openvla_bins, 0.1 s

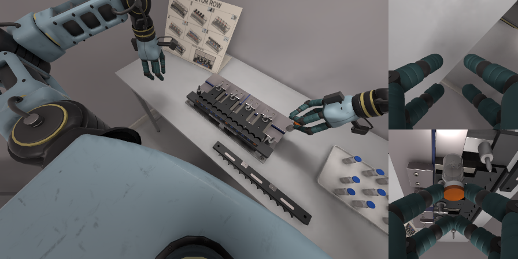R 338 -34 429, -38 15 91, -57 74 -36, 16, tips 19 -15 130, 19 17 130, -19 6 127, -19 -6 127. L -142 -216 500, 0 44 90, -7 90 -44, 20, tips 19 18 131, 19 -18 131, -19 -18 131, -19 18 131. Base. Camera 549, 0 -44 -90

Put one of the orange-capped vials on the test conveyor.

108 118 132 128 129 130 2 128 128 128 128 128 128 128 128 128 128 128 128 128 128 128 128 128 128 45 128 128 128 128 128 128 128 128 128 128 128 128 128 128 128
